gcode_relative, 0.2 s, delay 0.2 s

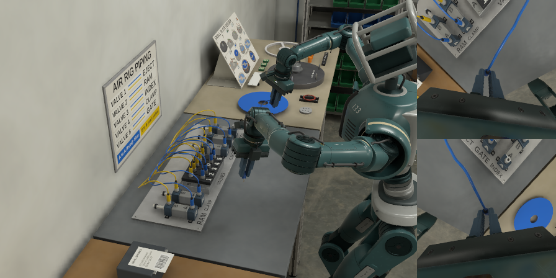R 440 -292 182, 20 -6 -98, 79 -57 20, 12. L 444 211 177, 19 6 -98, -81 -56 -19, 12. Base. Camera 146 1530 1129, 26 -81 -52, -96 -29 -2

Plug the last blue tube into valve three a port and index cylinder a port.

T1 G91 G1 X40.6 Y-8.5 Z8.5 A6.7 B-3.4 C-4.1 S0.0
T2 G91 G1 X38.5 Y-12.3 Z7.6 A-6.6 B-3.4 C3.7 S0.0
